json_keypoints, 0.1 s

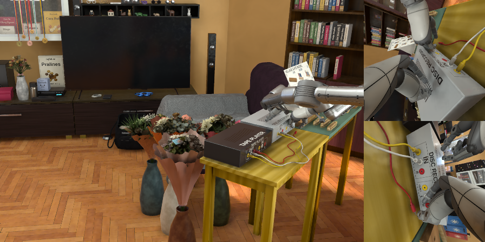R 674 -320 46, 25 -51 -82, 90 44 0, 11, tips 15 31 134, 16 70 135, 7 47 80, -11 44 71. L 778 -174 113, 57 -6 -82, 11 99 0, 7, tips 16 -34 134, 17 -67 136, 6 -47 80, -11 -44 71. Base. Camera 10 1738 795, 54 -77 -33, -82 -58 1
{"right": {"points": [643.4, -258.9, 145.0, 659.8, -327.2, 46.4, 687.7, -313.4, 46.4], "thumb": [15.4, 31.1, 133.8], "index": [16.3, 69.5, 135.0], "middle": [6.7, 47.2, 80.1], "ring": [-10.7, 43.7, 71.1]}, "left": {"points": [709.7, -165.9, 211.2, 779.5, -160.3, 112.9, 776.5, -187.0, 112.9], "thumb": [15.8, -34.0, 134.3], "index": [16.8, -66.9, 135.8], "middle": [6.4, -47.3, 80.2], "ring": [-10.7, -43.5, 71.3]}, "base": [0.0, 0.0, 0.000]}

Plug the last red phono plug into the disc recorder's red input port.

{"right": {"points": [644.7, -258.1, 126.1, 659.9, -327.3, 28.0, 688.4, -314.1, 28.0], "thumb": [15.1, 31.1, 133.8], "index": [15.9, 70.0, 135.0], "middle": [6.6, 46.9, 79.8], "ring": [-10.7, 43.4, 70.6]}, "left": {"points": [710.3, -165.9, 211.1, 779.9, -160.3, 112.6, 776.9, -186.9, 112.6], "thumb": [16.0, -34.1, 134.3], "index": [16.7, -66.9, 135.8], "middle": [6.3, -47.2, 80.2], "ring": [-10.7, -43.6, 70.7]}, "base": [0.0, -0.1, 0.000]}
